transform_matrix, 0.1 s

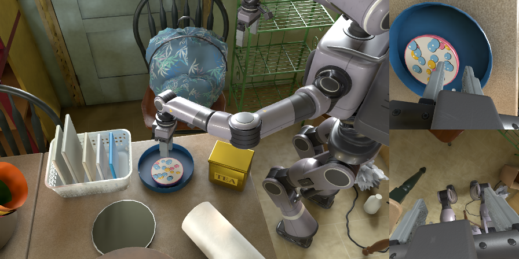R 448 27 991, 0 0 -100, 0 -100 0, 94. L 437 564 820, -6 18 -98, 34 -92 -19, 31. Camera -113 1125 1823, 40 -53 -75, -80 -60 -1
right matrix: 1.000 0.000 0.000 0.448 0.000 -1.000 0.000 0.027 0.000 0.000 -1.000 0.991; gripper: 0.094
left matrix: 0.940 0.336 -0.062 0.437 0.341 -0.923 0.176 0.564 0.002 -0.186 -0.982 0.820; gripper: 0.031

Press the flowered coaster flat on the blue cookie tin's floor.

left matrix: 0.874 0.482 -0.053 0.428 0.485 -0.868 0.105 0.581 0.005 -0.117 -0.993 0.824
